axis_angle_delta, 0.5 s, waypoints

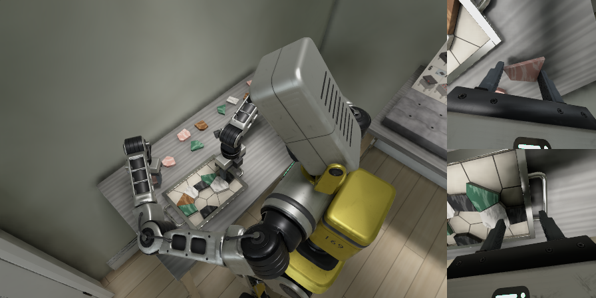R 329 -31 861, 0 0 -100, -10 -99 0, 64. L 542 180 851, 0 0 -100, 84 55 0, 64. Base. Camera 16 412 1766, 35 -46 -82, -79 -62 0

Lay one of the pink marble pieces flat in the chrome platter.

right position: 8.9 -18.5 -0.5; rotation: 0.00 0.00 1.00 22.9
left position: -17.6 -9.5 1.8; rotation: 0.00 0.00 1.00 12.6; gripper: 5.4
